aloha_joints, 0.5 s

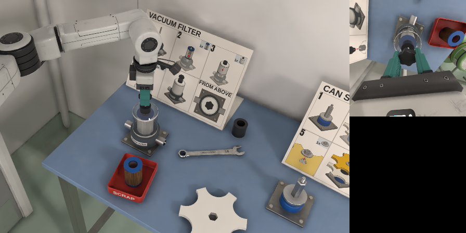R joints -27 84 84 69 -82 -94 -162, 905 -98 203, 0 0 -100, -86 -52 0, 36. Torso joints 499. Camera 185 -575 1065, 60 31 -74, 51 -86 6
[-0.480, 1.459, 1.461, 1.202, -1.429, -1.637, -2.825, 0.38, 0.499]

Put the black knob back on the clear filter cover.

[-0.477, 1.449, 1.465, 1.198, -1.419, -1.627, -2.826, 0.28, 0.499]
